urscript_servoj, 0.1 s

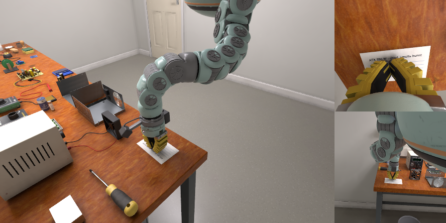R joints 87 4 -32 19 -61 -33 -31, 454 -276 825, 1 1 -100, -71 -71 -1, 0. Torso joints 662. Camera 891 -213 1252, -82 -4 -57, 0 100 -6
servoj([1.5148, 0.0780, -0.5521, 0.3390, -1.0615, -0.5703, -0.5372])
rq_move(255)
set_torso([0.662])

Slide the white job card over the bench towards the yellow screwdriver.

servoj([1.4232, 0.0907, -0.5352, 0.3728, -1.0450, -0.6035, -0.5664])
rq_move(138)
set_torso([0.663])
